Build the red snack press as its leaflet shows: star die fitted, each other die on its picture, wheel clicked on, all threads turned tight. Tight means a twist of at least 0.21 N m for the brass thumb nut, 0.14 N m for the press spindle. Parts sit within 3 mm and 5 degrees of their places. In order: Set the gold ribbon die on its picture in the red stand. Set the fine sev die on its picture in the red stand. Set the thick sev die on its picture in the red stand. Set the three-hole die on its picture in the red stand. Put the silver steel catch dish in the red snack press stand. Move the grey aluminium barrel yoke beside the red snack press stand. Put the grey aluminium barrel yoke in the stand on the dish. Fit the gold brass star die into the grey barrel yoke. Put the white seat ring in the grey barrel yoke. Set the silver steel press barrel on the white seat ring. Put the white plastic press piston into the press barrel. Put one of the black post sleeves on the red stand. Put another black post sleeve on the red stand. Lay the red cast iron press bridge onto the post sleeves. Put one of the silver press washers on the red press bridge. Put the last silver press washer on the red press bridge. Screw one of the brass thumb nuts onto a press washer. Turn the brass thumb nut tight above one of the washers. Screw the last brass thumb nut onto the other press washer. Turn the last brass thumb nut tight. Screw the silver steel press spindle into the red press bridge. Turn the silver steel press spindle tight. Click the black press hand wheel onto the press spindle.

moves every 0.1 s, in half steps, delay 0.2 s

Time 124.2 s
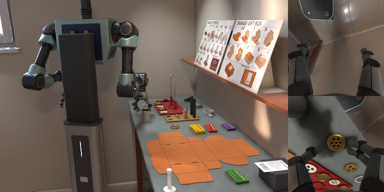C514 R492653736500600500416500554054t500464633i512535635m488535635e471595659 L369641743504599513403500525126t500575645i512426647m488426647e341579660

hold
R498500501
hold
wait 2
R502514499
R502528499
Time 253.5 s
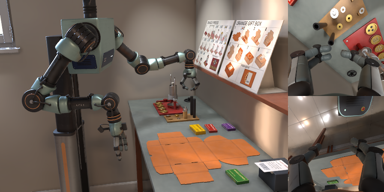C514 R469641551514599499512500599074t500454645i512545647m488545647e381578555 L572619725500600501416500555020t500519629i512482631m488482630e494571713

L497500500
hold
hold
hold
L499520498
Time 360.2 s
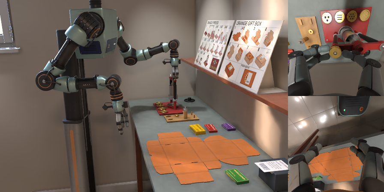C514 R468629596514599498513500599074t500454645i512545647m488545647e381567601 L549602757500600500477500597027t500523629i512478630m488478631e473563771

L496496498500388500500
L496496498500390500500
L498498497500388500500t500500501
L498498497500390500500
L499498498500390500500
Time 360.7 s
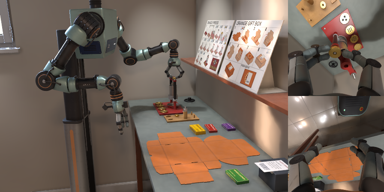C514 R468629596514599498513500599074t500454645i512545647m488545647e381567601 L549602757500600500404500527027t500523629i512478630m488478630e473563771

L499498498500388500500
L498498497502390499500
L498498497502388499500
L499498498500390500500
L499498498500388500500
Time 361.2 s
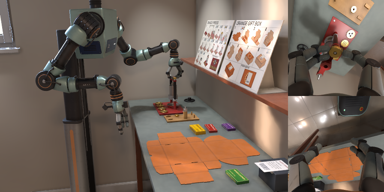C514 R468629596514599498513500599074t500454645i512545647m488545647e381567601 L549602756500600500428500430028t500523630i512478630m488478630e473563770

L499498498500390500500
L499498498500388500500
L500496500500388500500
L500498500500388500500
L500500500502386499500
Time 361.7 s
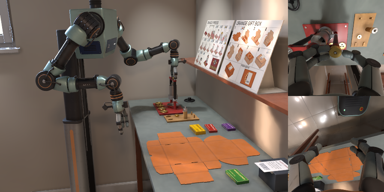C514 R468629596514599498513500599074t500454645i512545647m488545647e381567601 L549602756499600500525500403028t500523630i512478630m488478630e474563770

L499500498502398499500t500495500i500505500m500505500
L497498500500438500500
L497498500500486500500i500505500m500505500
L496498498500544500500t500499498i500501499m500501499
L496498498500590500500t500495497i500504498m500503498
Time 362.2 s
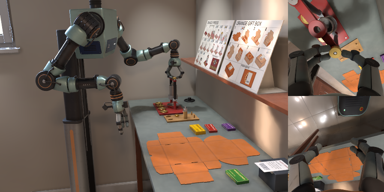C514 R468629596514599498513500599074t500454645i512545647m488545647e381567601 L550603756500600500587500451022t500520630i512481631m488481631e474563770

L496498498500610500500t500491494i500507496m500506496
L496498498500612500500m500506497
L496498498500612500500t500490495i500508496m500507497
L496498498499612498500i500508497
L496498498499614498500
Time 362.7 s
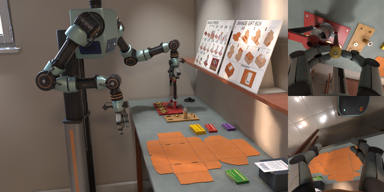C514 R469629596514599498513500599074t500454645i512545647m488545647e381567601 L549603756499600500519500402022t500520629i512481630m488481630e474564770

L496498498500612500500m500508497
L496498498500612500500
L496498498500612500500
L496498501500614500500
L496498501498612501500
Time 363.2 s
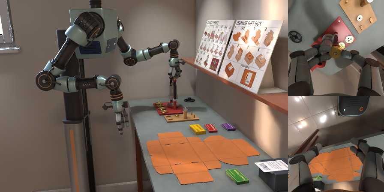C514 R468629596514599498513500599074t500454645i512545647m488545647e381567601 L549603756500600500424500435021t500520629i512481630m488481630e473563770

L497498500501612502500
L497498500500612500500
L497498500500612500500
L497498500500612500500
L497498500501614502500
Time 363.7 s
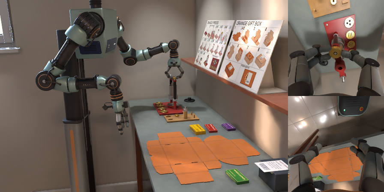C514 R468629596514599498513500599074t500454645i512545647m488545647e381567601 L549603757501600500406501535021t500519629i512481631m488481630e473563771

L497498500501614502500
L497498500500612500500
L497498500500610500500
L497498500502614499500
L499498498502612499500
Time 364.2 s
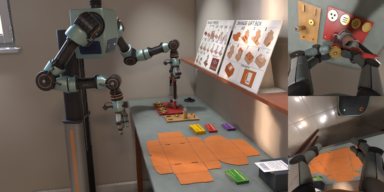C514 R469629596514599498513500599074t500454645i512545647m488545647e381567601 L549603757500600499486501599021t500519629i512481631m488481630e473563771

L499498498502610499500
L499498498502610499500
L498498497502612499500
L498498497500610500500
L498498497500608500500
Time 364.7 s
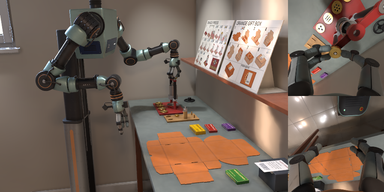C514 R468629596514599498513500599074t500454645i512545647m488545647e381567601 L550603757500600500580500560021t500520629i512481631m488481630e474563770

L496498498502576499500
L497498500502530499500
Lt500492497i500508496m500507497
Lt500493497
Lt500494498i500507497m500506498
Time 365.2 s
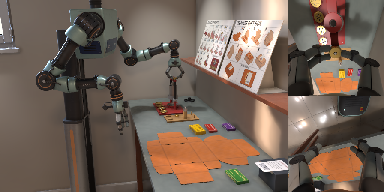C514 R468629596514599498513500599074t500454645i512545647m488545647e381567601 L550603757499600500600501500021t500520629i512481631m488481630e474563770

hold
Lt500494497i500506497m500505498
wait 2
L499498498500504500500t500493497i500507497m500506498
L499498498500506500500t500494497i500505497m500505498
L499498498499502498500t500498499i500502499m500502499
L497498500499488498500t500501500i500499500m500499500
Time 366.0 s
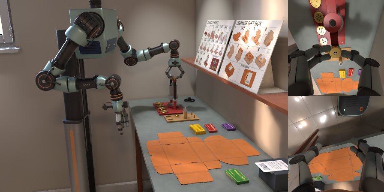C514 R468629596514599498513500599074t500454645i512545647m488545647e381567601 L550603757499600500600501498022t500520630i512481631m488481631e474563770

L497498500502450499500t500502500i500498500m500498500
L498498501502410499500t500502500m500498500
L497496500500392500500i500498500
L497496500500390500500m500499500
L497498500500388500500
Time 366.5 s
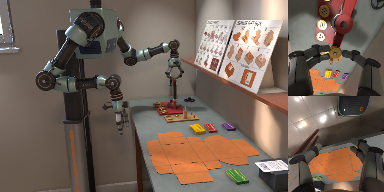C514 R468629596514599498513500599074t500454645i512545647m488545647e381567601 L550603757500600500585500552026t500522630i512479631m488479631e474563770

L497498500500388500500
L496498501500390500500
L496496501500386500500
L496498498500386500500
L496498498500390500500
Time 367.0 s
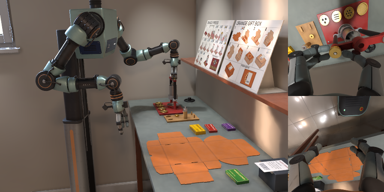C514 R468629596514599498513500599074t500454645i512545647m488545647e381567601 L549603757500600500495500600027t500523630i512478631m488478631e473563771

L496498498500390500500
L496498498500390500500
L498498497500390500500
L498498497500390500500
L499496498500390500500
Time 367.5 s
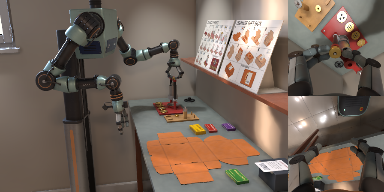C514 R468629596514599498513500599074t500454645i512545647m488545647e381567601 L549603757500600500411500545027t500523630i512478631m488478631e473563771

L499496498500388500500
L498498497502388499500
L498498497502388499500
L498498497500386500500
L499498498500386500500
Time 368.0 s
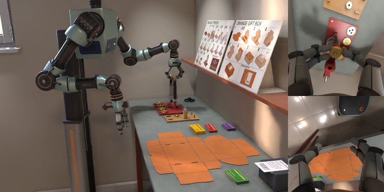C514 R468629596514599498513500599074t500454645i512545647m488545647e381567601 L549603756500600500416500445027t500523630i512478631m488478631e473563770

L499498498500390500500
L499498498500392500500
L499498498500388500500
L499498498500388500500
L499498498500390500500
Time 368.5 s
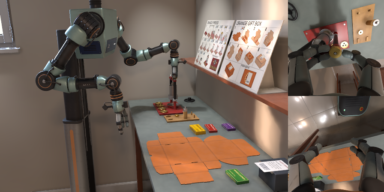C514 R468629596514599498513500599074t500454645i512545647m488545647e381567601 L549603756499600500508500400027t500523630i512478631m488478631e474563770

L500498500502388499500
L500500500502390499500t500498500i500502500m500502500
L499500498500420500500t500494500i500505500m500505500
L497498500500466500500t500495500i500505500m500505500
L497498500500518500500t500500499i500501500m500501500
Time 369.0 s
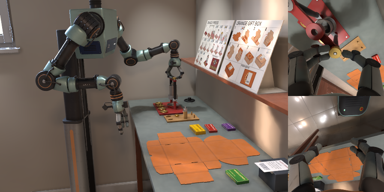C514 R468629596514599498513500599074t500454645i512545647m488545647e381567601 L550603756500600500586500449024t500521630i512480631m488480631e474564770

L496498498500566500500t500495496i500505497m500505497
L496498498500590500500t500488492i500510494m500510494
L496498498500596500500t500484491i500513493m500513493
L496496498500596500500m500511494
L496496498499598498500t500485492i500513495m500512495
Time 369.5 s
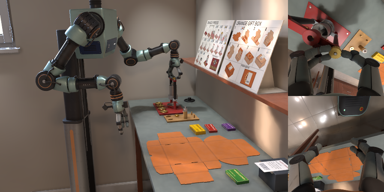C514 R468629596514599498513500599074t500454645i512545647m488545647e381567601 L550603756499600500553500415020t500519629i512482630m488482630e474564770

L496496498499596498500
L497496500500596500500
L497496500500596500500t500486492
L497496500500596500500
L497496500500596500500t500487493i500511495m500511495
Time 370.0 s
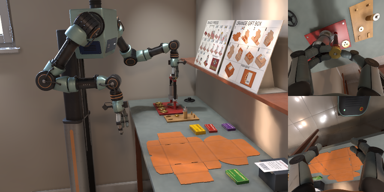C514 R468629596514599498513500599074t500454645i512545647m488545647e381567601 L549603756500600500457500410019t500519629i512482630m488482630e474564770

L497496500500596500500m500510495
L497496500500594500500t500488493
L497496500500594500500i500510495
L497496500500596500500
L497496500500596500500m500509496
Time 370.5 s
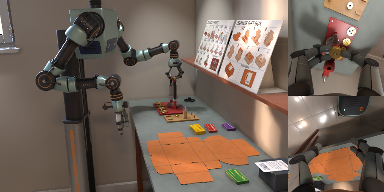C514 R468629596514599498513500599074t500454645i512545647m488545647e381567601 L549603756500600500403500478019t500519629i512482630m488482630e473564770

L497496500500594500500t500488494
L497496500500596500500
L497496500500596500500
L497498500500596500500
L499498498500594500500
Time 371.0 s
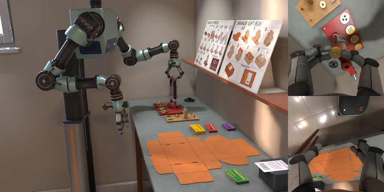C514 R469629596514599498513500599074t500454645i512545647m488545647e381567601 L549603757500600500422500563020t500519629i512482630m488482630e473563770

L499496498500596500500
L499496498500596500500
L499498498500594500500
L496498498500500500500
hold
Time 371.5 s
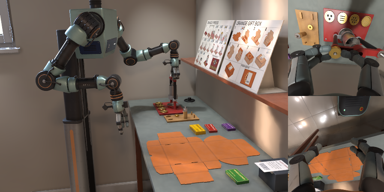C514 R468629596514599498513500599074t500454645i512545647m488545647e381567601 L549603757500600500501500600020t500519629i512482630m488482630e473563770

hold
L499496498
hold
hold
L499496498500508500500t500485491i500512494m500513494
L499496498500520500500
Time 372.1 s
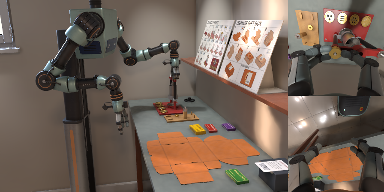C514 R468629596514599498513500599074t500454645i512545647m488545647e381567601 L549603757500600500482500598019t500519629i512482630m488482630e473563770

L499496498500528500500t500484490i500514493m500514493
L499496498500530500500t500484491
L499496498500530500500
L499496498502532499500
L499496498502528499500
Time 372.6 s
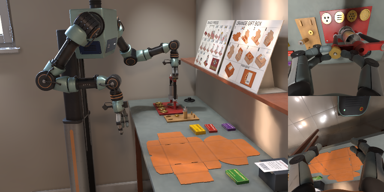C514 R468629596514599498513500599074t500454645i512545647m488545647e381567601 L549603757499600500506500600019t500519629i512482630m488482630e474563770

L499496498500518500500
L499496498500514500500
L499496498500512500500
L499496498500512500500
L499498498500500500500
